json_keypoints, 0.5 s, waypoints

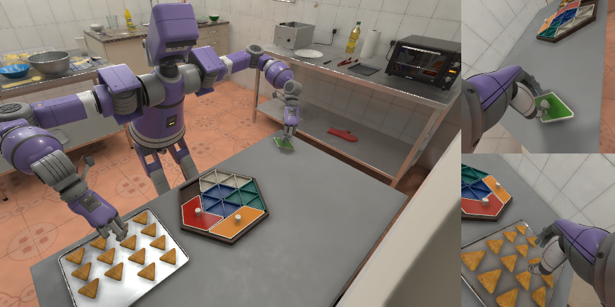R 435 -422 1007, 0 0 -100, 94 33 0, 49, tips 15 15 124, 24 80 125, 7 79 125, -10 40 66. L 394 406 945, 0 0 -100, -71 71 0, 34, tips 15 -22 125, 23 -72 126, 7 -71 125, -10 -40 66. Base. Camera 949 -449 1602, -58 53 -62, 66 75 2
{"right": {"points": [434.2, -422.4, 1126.9, 401.9, -433.7, 1006.7, 467.4, -410.5, 1007.0], "thumb": [14.8, 14.8, 124.2], "index": [23.6, 79.6, 124.9], "middle": [6.7, 78.8, 124.8], "ring": [-10.1, 40.3, 66.1]}, "left": {"points": [394.4, 406.2, 1064.7, 375.0, 425.4, 944.7, 413.4, 387.2, 944.6], "thumb": [14.7, -22.3, 124.6], "index": [23.4, -71.6, 125.7], "middle": [6.7, -71.3, 124.9], "ring": [-10.1, -39.9, 65.7]}, "base": [0.0, 0.0, 0.000]}

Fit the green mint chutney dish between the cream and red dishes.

{"right": {"points": [433.9, -422.2, 1127.1, 401.5, -433.8, 1006.9, 467.2, -410.5, 1007.2], "thumb": [14.9, 14.6, 124.2], "index": [23.5, 79.7, 124.9], "middle": [6.8, 78.9, 124.8], "ring": [-10.2, 40.3, 66.2]}, "left": {"points": [394.5, 406.1, 1044.8, 375.1, 425.4, 924.9, 413.5, 387.2, 924.8], "thumb": [14.6, -22.0, 124.6], "ring": [-10.1, -39.9, 65.5]}, "base": [-0.1, 0.0, 0.000]}
